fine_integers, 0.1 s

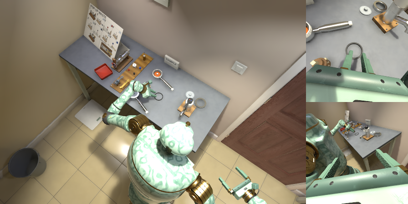R 269 -299 285, 20 91 -36, 97 -24 -7, 110. L 390 433 65, 58 -39 -72, -55 -83 0, 26. Base. Camera -176 -110 1456, 33 32 -89, 74 -67 3
26945,-29923,28482,-16943,-12603,-11011,11000,38995,43296,6460,26074,-7889,10597,2556,0,0,0

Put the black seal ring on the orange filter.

26948,-29923,28479,-16941,-12602,-11013,11000,39019,42936,6323,26073,-7883,10589,2556,-5,9,0
